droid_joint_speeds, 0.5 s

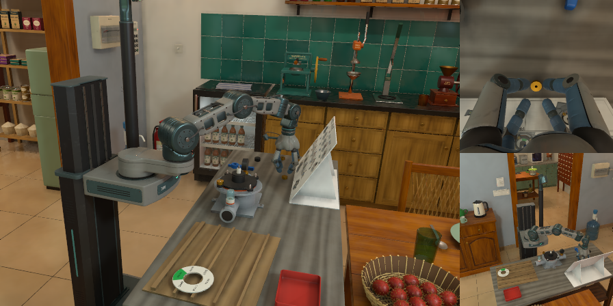R joints -3 -52 64 44 0 71 4, 534 445 55, 0 0 -100, 63 77 0, 42, tips 0 -30 157, 30 0 157, 0 30 157, -30 0 157. Torso joints 581. Base. Camera 816 -1187 705, -30 89 -34, 94 33 3

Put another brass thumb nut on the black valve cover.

[-0.03, 0.05, 0.12, 0.00, -0.03, -0.11, 0.00, 0.74, 0.000, 0.000, 0.000, 0.000, 0.000, 0.000, 0.000, 0.000, 0.000, 0.000, 0.000, 0.000, 0.000, 0.000, 0.000, 0.000]
